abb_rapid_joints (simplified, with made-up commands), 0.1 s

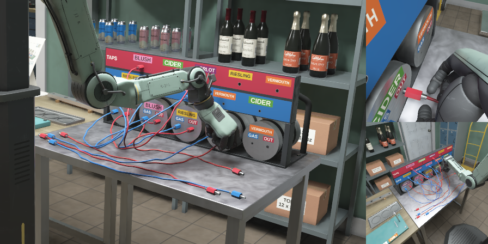R joints 18 13 84 -14 -70 86, 650 -207 47, 46 27 -85, -1 -95 -31, 11, tips 22 35 129, 23 78 131, 8 52 89, -13 49 80. Torso joints 758. Base. Camera -860 -985 558, 82 51 -25, 54 -84 7
MoveAbsJ [18.4,13.2,84.1,-13.9,-70.2,86.4], v10, fine, tool0;
g_MoveTo 11.5;
Set_thumb [22.5,34.6,129.0];
Set_index [23.2,78.0,130.6];
Set_middle [7.9,52.4,89.3];
Set_ring [-13.3,48.5,79.8];
Set_torso [758.2];
Set_base [0.0,0.0,0.0];

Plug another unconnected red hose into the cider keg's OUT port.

MoveAbsJ [18.4,13.1,84.1,-13.9,-70.0,86.5], v30, fine, tool0;
g_MoveTo 4.4;
Set_thumb [22.5,39.5,129.0];
Set_index [24.2,73.4,130.6];
Set_middle [7.9,52.5,89.4];
Set_ring [-13.3,48.5,79.9];
Set_base [0.1,0.0,0.0];
